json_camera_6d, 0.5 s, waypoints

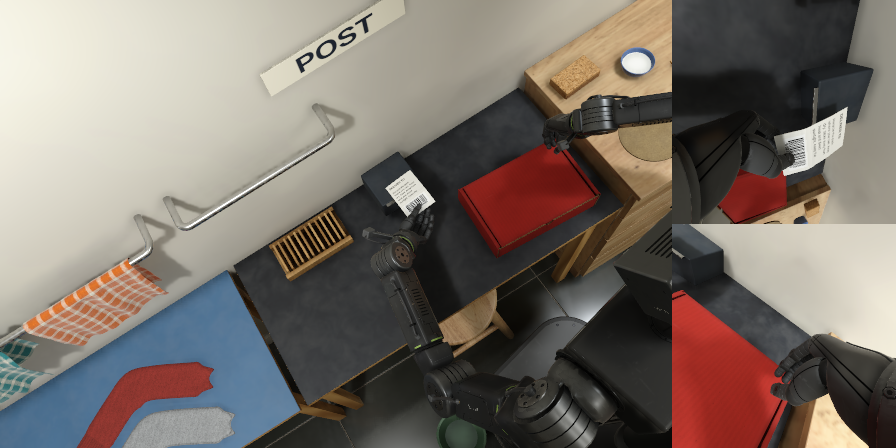R 521 -183 1438, 17 57 81, -43 -69 58, 8, tips 12 29 104, 18 50 105, 4 50 105, -11 50 102, -23 53 91. L 200 -38 1451, 42 -87 28, -18 -38 -91, 0, tips 13 -37 103, 17 -45 105, 4 -46 105, -10 -41 102, -23 -43 92. Base. Camera 1502, -19 -34 -92
{"right": {"position": [0.521, -0.183, 1.438], "rotation": [-0.887, 0.444, -0.125, -0.429, -0.694, 0.578], "gripper": 0.008, "thumb": [0.012, 0.029, 0.104], "index": [0.018, 0.050, 0.105], "middle": [0.004, 0.050, 0.105], "ring": [-0.011, 0.050, 0.102], "little": [-0.023, 0.053, 0.091]}, "left": {"position": [0.200, -0.038, 1.451], "rotation": [-0.892, -0.327, 0.313, -0.180, -0.377, -0.908], "gripper": 0.000, "thumb": [0.013, -0.037, 0.103], "index": [0.017, -0.045, 0.105], "middle": [0.004, -0.046, 0.105], "ring": [-0.010, -0.041, 0.102], "little": [-0.023, -0.043, 0.092]}, "base": [0.000, 0.000, 0.000]}

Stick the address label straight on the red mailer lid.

{"right": {"position": [0.521, -0.183, 1.438], "rotation": [-0.887, 0.444, -0.125, -0.429, -0.694, 0.578], "gripper": 0.008, "thumb": [0.012, 0.028, 0.105], "index": [0.018, 0.050, 0.105], "middle": [0.004, 0.050, 0.106], "ring": [-0.011, 0.050, 0.102], "little": [-0.023, 0.053, 0.091]}, "left": {"position": [0.256, -0.037, 1.428], "rotation": [-0.880, -0.353, 0.318, -0.180, -0.371, -0.911], "gripper": 0.000, "thumb": [0.015, -0.051, 0.096], "index": [0.017, -0.034, 0.100], "middle": [0.004, -0.042, 0.103], "ring": [-0.010, -0.041, 0.102], "little": [-0.023, -0.043, 0.092]}, "base": [0.000, 0.000, 0.000]}
